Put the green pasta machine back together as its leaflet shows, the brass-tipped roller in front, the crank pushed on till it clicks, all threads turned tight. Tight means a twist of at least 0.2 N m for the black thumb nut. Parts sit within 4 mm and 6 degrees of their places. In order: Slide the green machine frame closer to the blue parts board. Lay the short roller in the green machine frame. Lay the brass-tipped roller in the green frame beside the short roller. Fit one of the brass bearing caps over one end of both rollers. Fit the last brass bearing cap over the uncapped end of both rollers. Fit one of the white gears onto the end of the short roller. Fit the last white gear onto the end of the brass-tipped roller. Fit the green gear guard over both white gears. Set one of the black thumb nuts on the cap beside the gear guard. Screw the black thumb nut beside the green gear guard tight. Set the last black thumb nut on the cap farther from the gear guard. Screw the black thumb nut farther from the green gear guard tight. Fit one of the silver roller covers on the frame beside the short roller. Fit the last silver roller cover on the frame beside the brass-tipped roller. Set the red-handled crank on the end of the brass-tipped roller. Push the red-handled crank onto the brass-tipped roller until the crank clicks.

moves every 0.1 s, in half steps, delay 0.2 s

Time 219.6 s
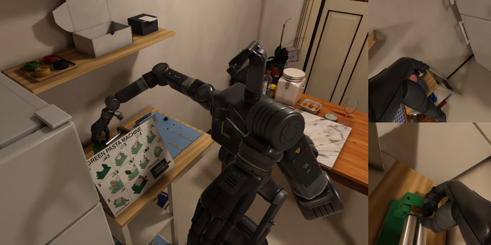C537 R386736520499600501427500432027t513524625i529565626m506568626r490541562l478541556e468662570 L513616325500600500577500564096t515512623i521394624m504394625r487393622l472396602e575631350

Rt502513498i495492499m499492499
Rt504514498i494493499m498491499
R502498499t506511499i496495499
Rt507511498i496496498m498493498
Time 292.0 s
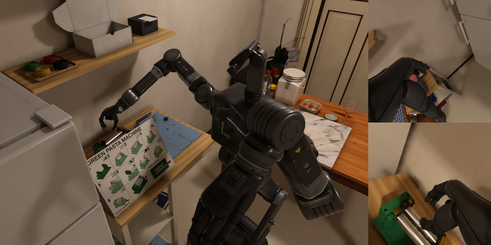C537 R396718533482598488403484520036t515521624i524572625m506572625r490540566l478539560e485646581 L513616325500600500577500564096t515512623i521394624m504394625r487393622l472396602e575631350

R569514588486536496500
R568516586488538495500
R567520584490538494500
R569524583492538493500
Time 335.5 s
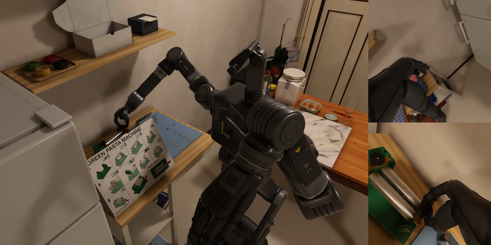C537 R407735553501600501405501530016t508530624i529557625m512566625r490541562l478541556e487646582 L513616325500600500577500564096t515512623i521394624m504394625r487393622l472396602e575631350

Rt508510498i496498499m497492498
Rt508511497i496498498m495492497
Rt508511497i495498498m495491497
Rt508512496i495497498m495491497
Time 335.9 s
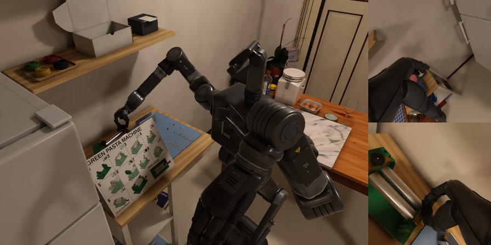C537 R407735553501600501404500530017t511529625i527559626m511565626r490541562l478541556e487646582 L513616325500600500577500564096t515512623i521394624m504394625r487393622l472396602e575631350

Ri495496499m496490498
Rt505513497i495495499
Rt504513497i496495498m499491498
Rt503498500i499503500m497500500
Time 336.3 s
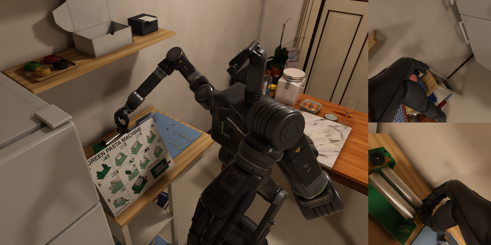C537 R407735553501600501404500530018t518529624i521563626m504561626r490541562l478541556e487646582 L513616325500600500577500564096t515512623i521394624m504394625r487393622l472396602e575631350

Rt503496500i501505500m496502500
Rt500496500i503504500m497504500
Rt495496500i506501500m502505500
Rt489498500i509496500m508506500
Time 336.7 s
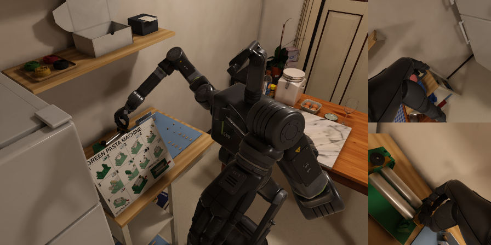C537 R407735553501600501405500530023t522527624i520567626m500562626r490541562l478541556e487646582 L513616325500600500577500564096t515512623i521394624m504394625r487393622l472396602e575631350

Rt487500500i510493500m512506500
Rt490502499i507492499m510503499
Rt496506499i501493499m505498499
Rt502512499i496493499m500493499
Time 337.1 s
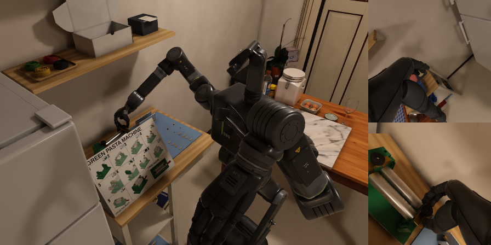C537 R407735553501600501405501530026t510524624i531563626m509569626r490541562l478541556e487646582 L513616325500600500577500564096t515512623i521394624m504394625r487393622l472396602e575631350

Rt504514498i494493498m498491498
Rt506511498i496495499m498492498
R502498499t507510498i497496499m498492498
Rt507510498i497497499m497492498
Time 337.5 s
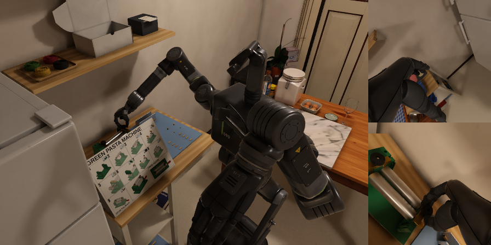C537 R407735553501600501404500530016t508530624i528557625m512566625r490541562l478541556e487646582 L513616325500600500577500564096t515512623i521394624m504394625r487393622l472396602e575631350

Rt508510498i496498499m496492498
Rt508511497i495498498m495491498
Rt508511497i494497498m495491498
Rt507512496i494497498m496490497
